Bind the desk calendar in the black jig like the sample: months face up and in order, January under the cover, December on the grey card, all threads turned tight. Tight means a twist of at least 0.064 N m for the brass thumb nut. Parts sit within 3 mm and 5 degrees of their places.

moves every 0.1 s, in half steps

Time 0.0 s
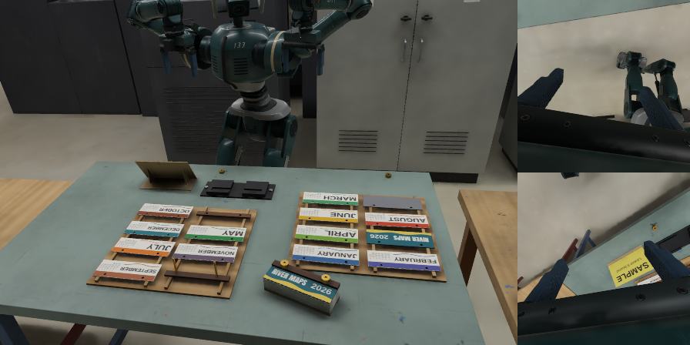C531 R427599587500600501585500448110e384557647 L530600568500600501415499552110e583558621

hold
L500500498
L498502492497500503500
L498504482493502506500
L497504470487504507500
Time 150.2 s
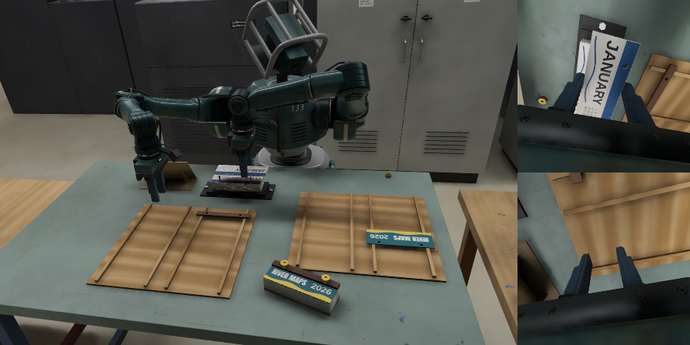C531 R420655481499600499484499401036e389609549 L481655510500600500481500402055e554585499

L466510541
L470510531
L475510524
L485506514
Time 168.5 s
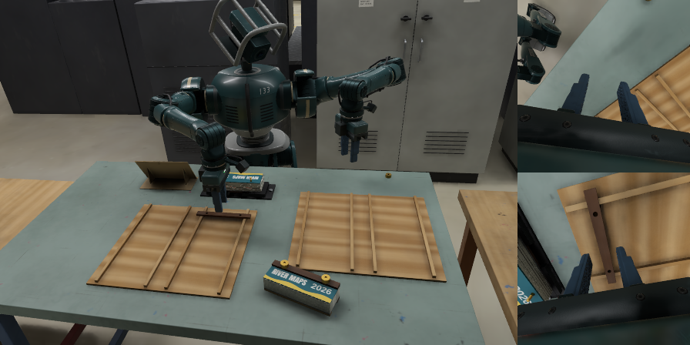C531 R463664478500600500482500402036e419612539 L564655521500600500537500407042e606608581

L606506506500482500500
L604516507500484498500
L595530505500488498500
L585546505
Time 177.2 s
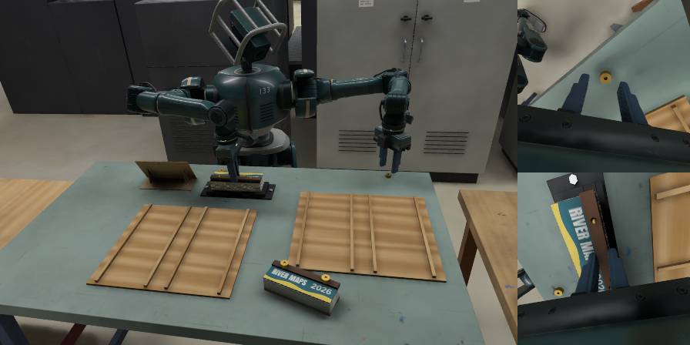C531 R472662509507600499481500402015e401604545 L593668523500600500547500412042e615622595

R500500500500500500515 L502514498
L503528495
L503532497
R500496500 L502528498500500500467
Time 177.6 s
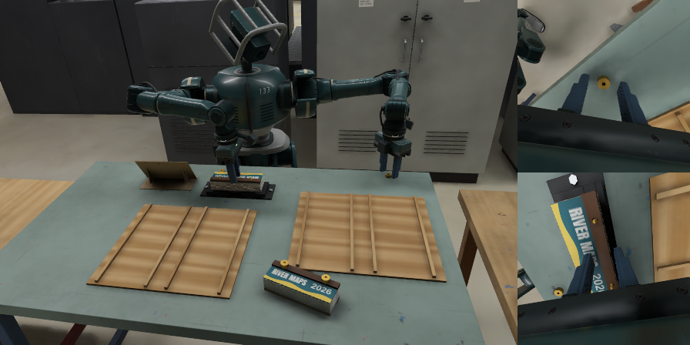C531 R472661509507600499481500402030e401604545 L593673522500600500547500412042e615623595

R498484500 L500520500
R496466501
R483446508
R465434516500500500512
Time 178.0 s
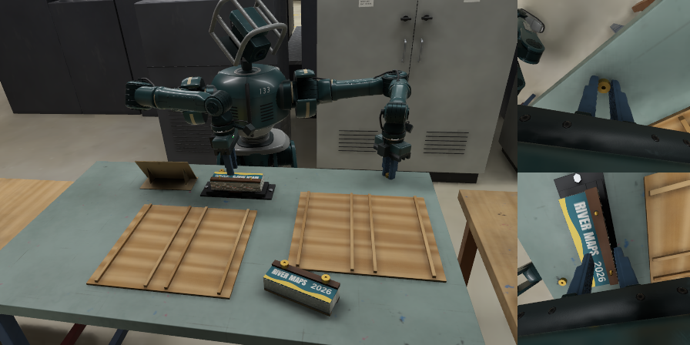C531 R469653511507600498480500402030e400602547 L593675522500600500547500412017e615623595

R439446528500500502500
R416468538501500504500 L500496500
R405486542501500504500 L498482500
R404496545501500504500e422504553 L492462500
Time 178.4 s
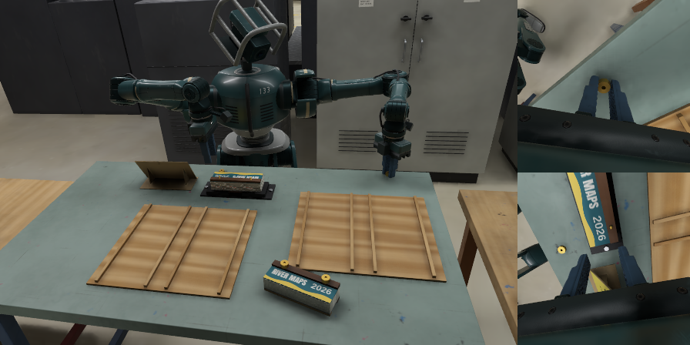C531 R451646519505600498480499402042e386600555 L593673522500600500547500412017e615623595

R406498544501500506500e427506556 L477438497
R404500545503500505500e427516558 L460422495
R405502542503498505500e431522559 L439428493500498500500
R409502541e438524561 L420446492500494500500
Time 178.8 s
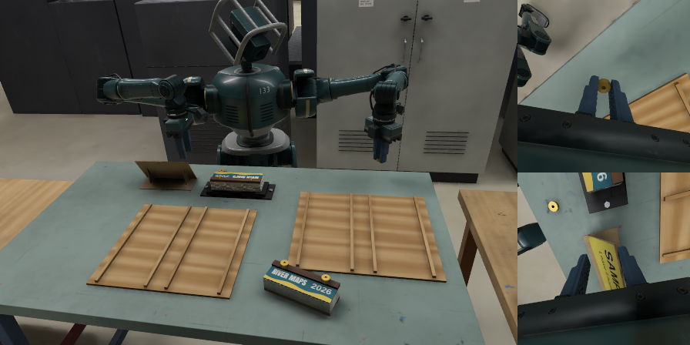C531 R431646528502600499481500402042e370603568 L583658521500600499548499412017e613617591

R424500536501500504500 L409468490500484500500
R435500529501500504500 L403484489500474502500
R448500522 L399494490500472502500e467460454
R454500521 L395496489500472502500e458454450
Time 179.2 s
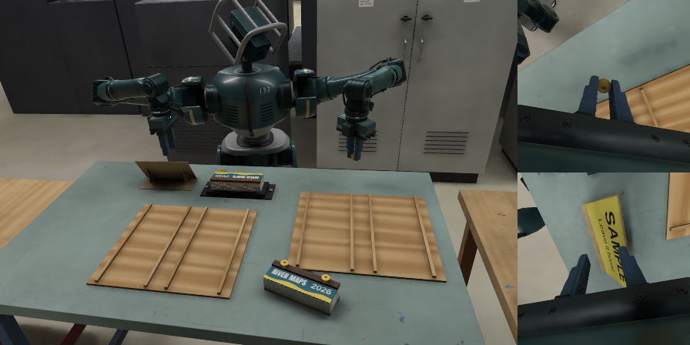C531 R417646534501600500481500402042e360608579 L561654519500600500563499422017e607609581

R457500520 L393496488500474500500
R463500517500500502500 L393498488500474502500
R478500509 L393498488500474502500
L393498488500472502500
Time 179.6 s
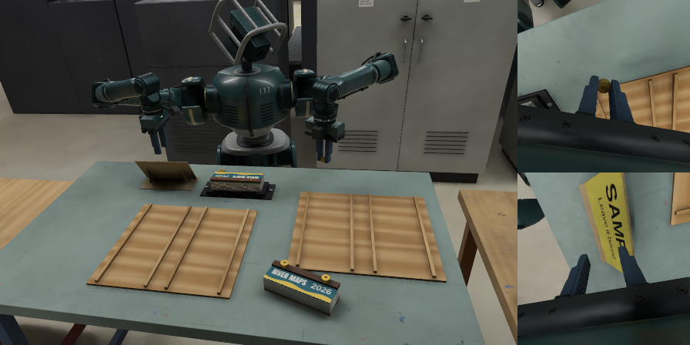C531 R411646537500600500481500402042e356612584 L538654516500600500577500436017e595600569

L393498488500474502500
L393498488500474500500e423468452
L393498488500474500500e418468455
L395496489498472500500e417474460
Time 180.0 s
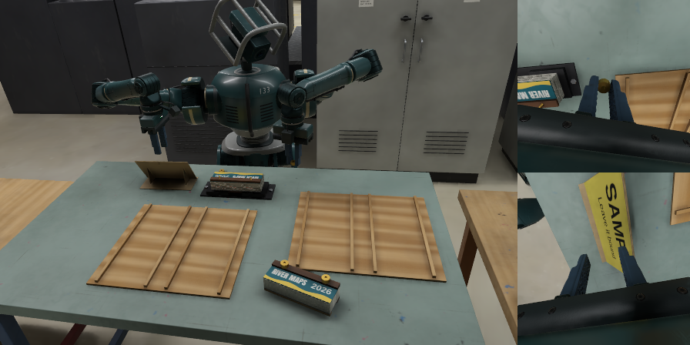C531 R411646537500600500481500402042e356612584 L514654514501600500588499453017e579594558

L401498490498472502500e420482465
L412500491500472502500e426488472
L428502492500480502500e440494479
L445504494500488500500
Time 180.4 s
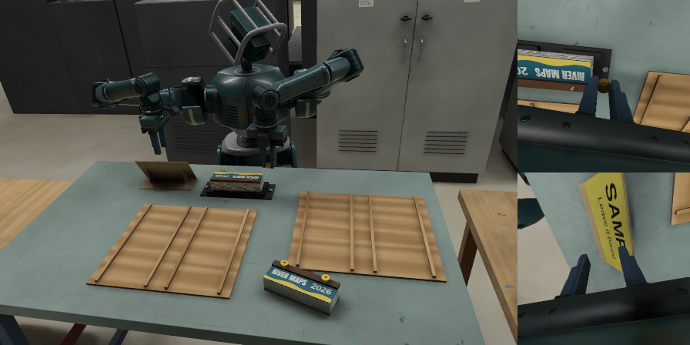C531 R411646537500600500481500402042e356612584 L497654512500600500595500469017e562591552

L454506494
L452510495
L454514494
L460514497
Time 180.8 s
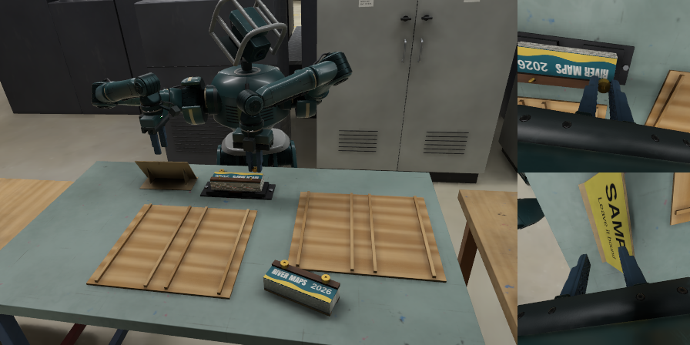C531 R411646537500600500481500402042e356612584 L487656511501600500595499470017e553592548

L477508497
hold
hold
hold
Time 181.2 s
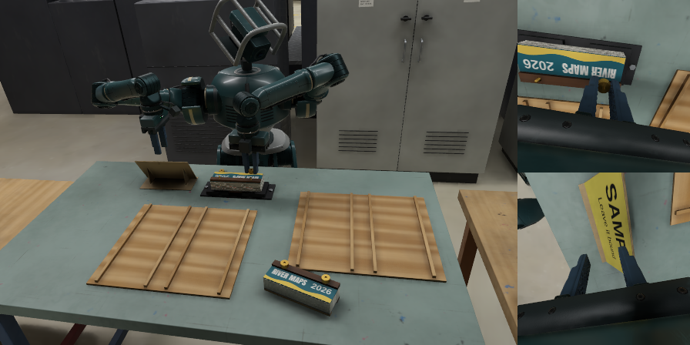C531 R411646537500600500481500402042e356612584 L485657511500600500595500470017e550592547

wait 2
L499502496
L498502492
L498502490
L498502490
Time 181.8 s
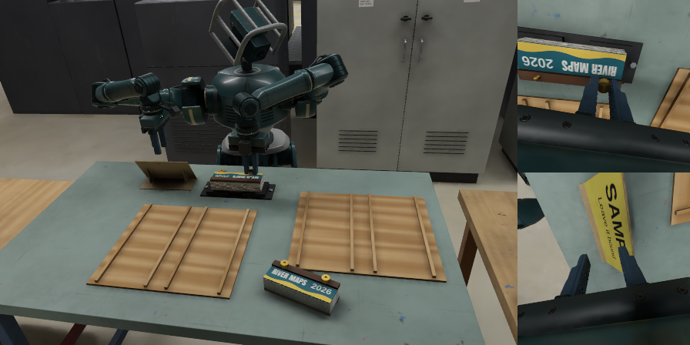C531 R411646537500600500481500402042e356612584 L484657509500600500595500470017e550593547

L498502490
L498502492
L499504494
L499508496
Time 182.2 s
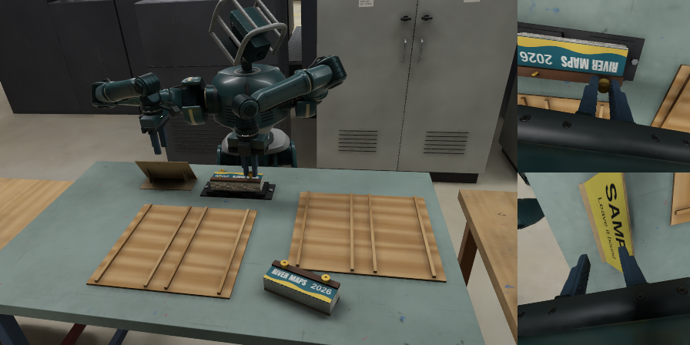C531 R411646537500600500481500402042e356612584 L484658508500600500595500470017e549594546

L500510498
L500510498
L500510500
L500510500
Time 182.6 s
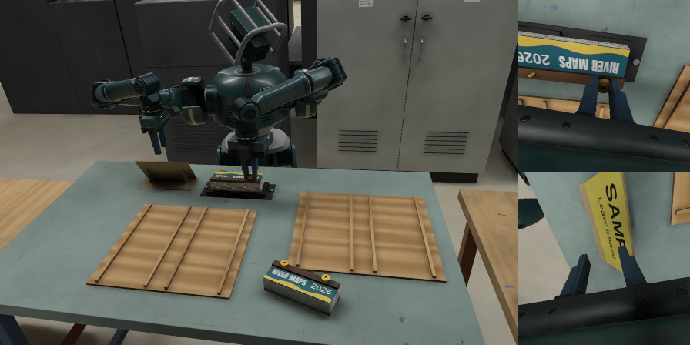C531 R411646537500600500481500402042e356612584 L484660507500600500595500470017e548595546

L500510500
L500500500
hold
hold
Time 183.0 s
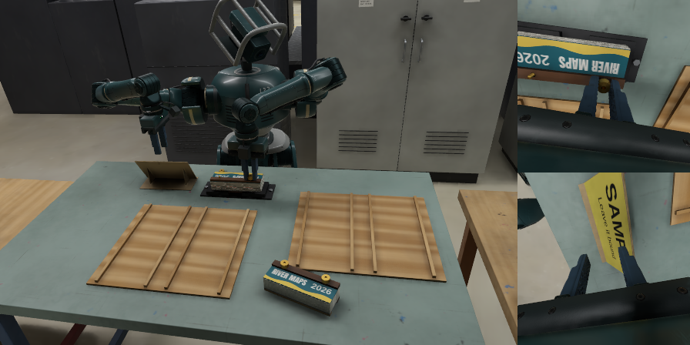C531 R411646537500600500481500402042e356612584 L484660507500600500595500470017e549595546

hold
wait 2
L500500500500526500500
L502500500500554500500
L502500500500578500500
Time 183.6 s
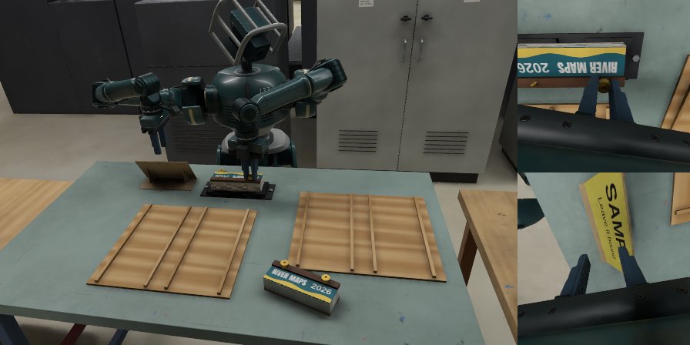C531 R411646537500600500481500402042e356612584 L484660507500600500588500452017e549596545

L502500500498596500500
L500500500498602500500
L500500500500604500500e505516493
L502500500500602498500
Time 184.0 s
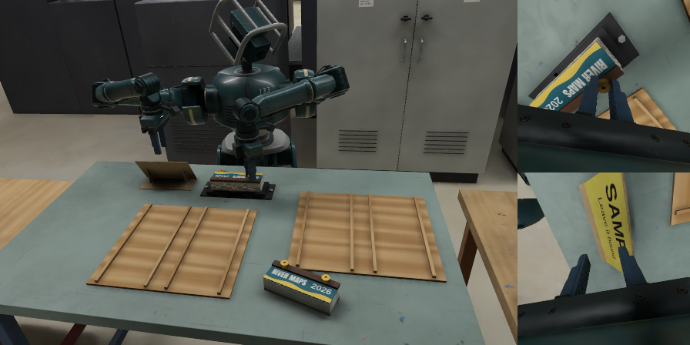C531 R411646537500600500481500402042e356612584 L484660507500600500533500406017e551601543

L502500500498604498500
L502500500498602500500
L502500500500604500500
L500500500500604498500
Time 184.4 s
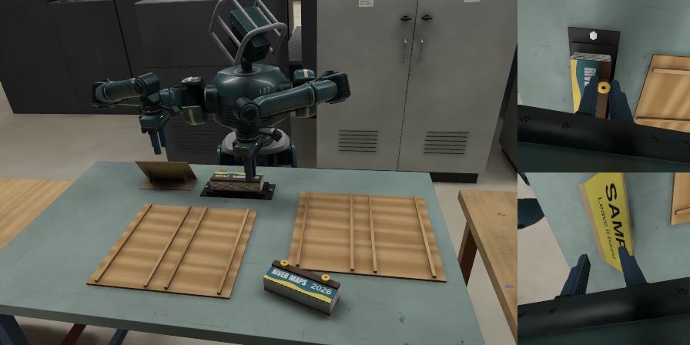C531 R411646537500600500481500402042e356612584 L484660507499600500457500410017e552605541

L502500500498604498500e499512494
L502500500498602498500
L502500500500602500500
L502500500500602498500
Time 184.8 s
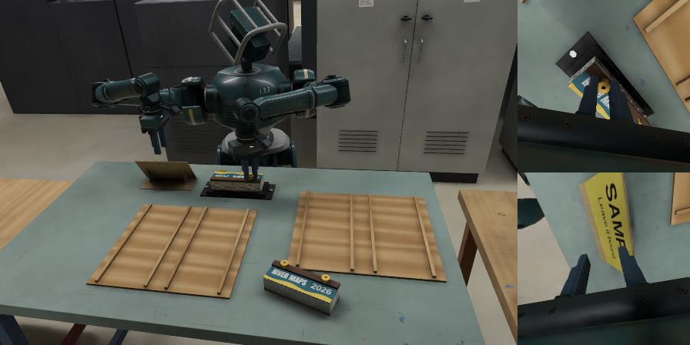C531 R411646537500600500481500402042e356612584 L484660507500600500406500466017e552608540

L502500500500604498500
L502500500500604498500e502506500
L502500500500602500500
L502500500500588500500
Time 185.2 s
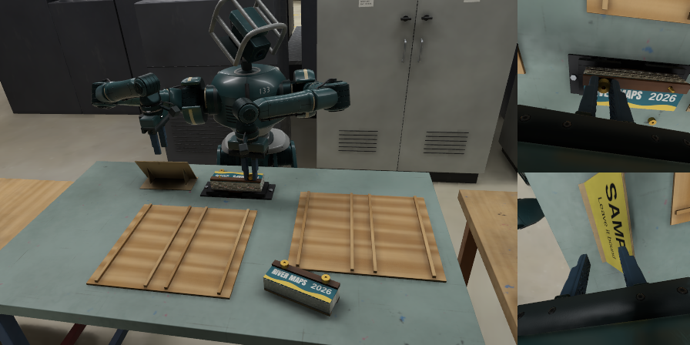C531 R411646537500600500481500402042e356612584 L484660507500600500409500541017e553611539

L502500500500568498500
L502502500498536498500
L502502500500512500500
L504500499500502500500
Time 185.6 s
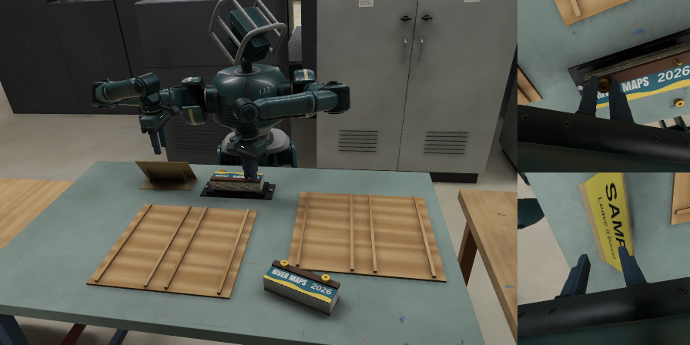C531 R411646537500600500481500402042e356612584 L484660507500600500426500568017e553612539

hold
L500500500500500500500
hold
hold
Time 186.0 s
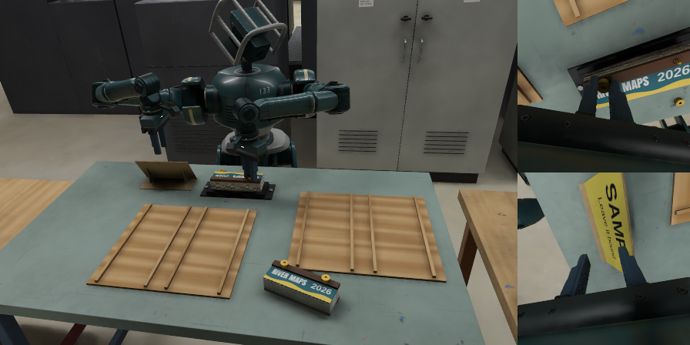C531 R411646537500600500481500402042e356612584 L483660507499600500427500568017e553612539

hold
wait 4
L500500500500498500511
L502500500500492500500
L502500500500478500500
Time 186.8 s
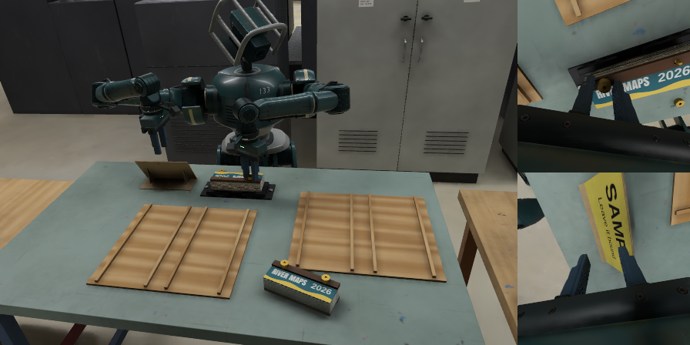C531 R411646537500600500481500402042e356612584 L484660507500600500425500567028e553612539

L502500500500442500500
L500500500500408500500
L500500500502392500500
L498500502502390502500
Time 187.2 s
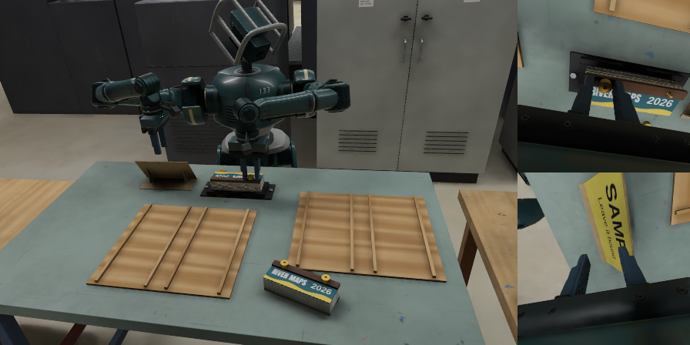C531 R411646537500600500481500402042e356612584 L484660507500600500401500513028e552610539

L498500500500390502500e499482506
L500500500500390500500
L500498500502390502500
L500498500500390502500
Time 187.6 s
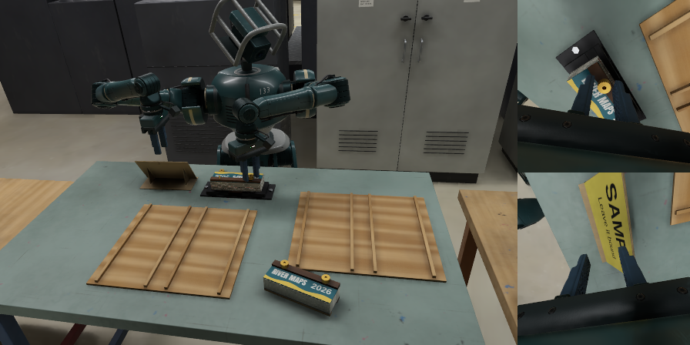C531 R411646537500600500481500402042e356612584 L484660507500600500423500437028e552607541

L500500500500388500500
L500500500502390500500e495478507
L500500500502390502500
L500500500500388502500
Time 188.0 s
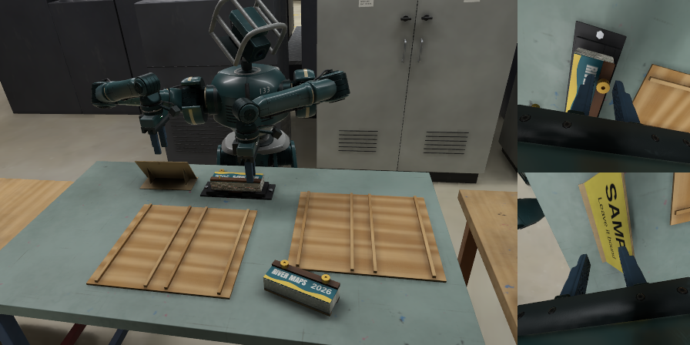C531 R411646537500600500481500402042e356612584 L484660507500600500495500400028e551603542

L498500500500390502500
L498500500500392500500e492478510
L500500500502392500500
L500500500502390502500
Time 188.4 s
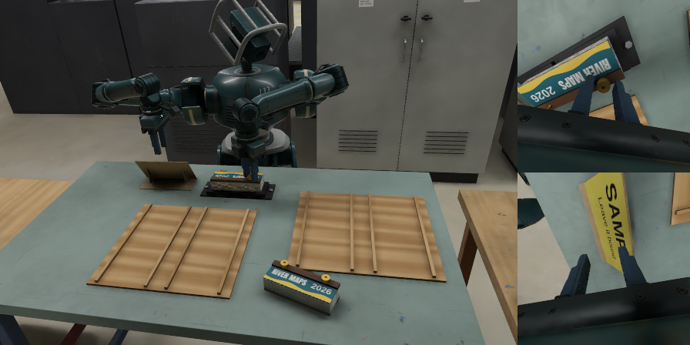C531 R411646537500600500481500402042e356612584 L484660507500600500570500429028e550599544

L500500500500392502500
L500500500500390500500e489472513
L498498500502390500500
L498498500502390502500
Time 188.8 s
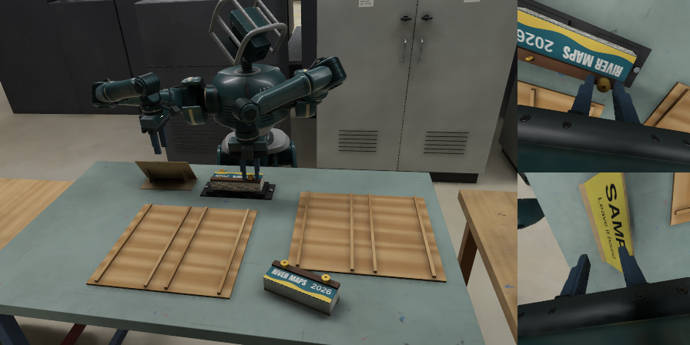C531 R411646537500600500481500402042e356612584 L484660507500600500600500503028e548594546

L500500500500390502500
L500500500500390500500
L500500502502390500500e481472517
L500500500502392502500
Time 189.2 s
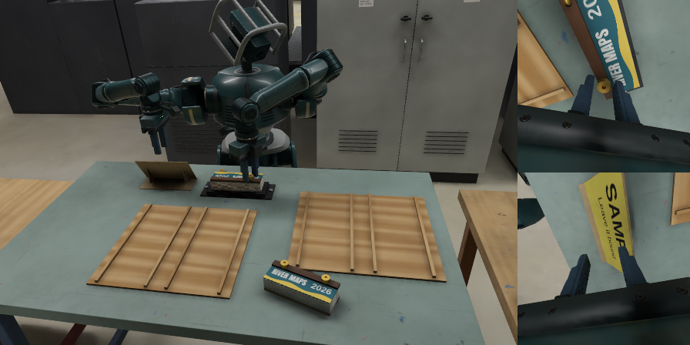C531 R411646537500600500481500402042e356612584 L484660507500600499572500569028e545589549

L500500500502392502500
L500500500502398500472
L500500500500430500500
L500500500500468500500
